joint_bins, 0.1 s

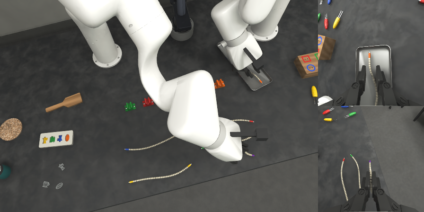R joints 35 25 -1 108 57 32 -92, 559 66 136, 11 60 -79, 98 -18 0, 5. L joints 31 -13 24 170 -46 42 108, 264 216 41, 37 45 -82, 31 -89 -35, 22. Camera 695 -126 810, -41 -2 -91, 14 99 -9

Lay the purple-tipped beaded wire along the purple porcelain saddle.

136 119 123 135 118 121 151 1 131 121 127 129 136 131 120 64
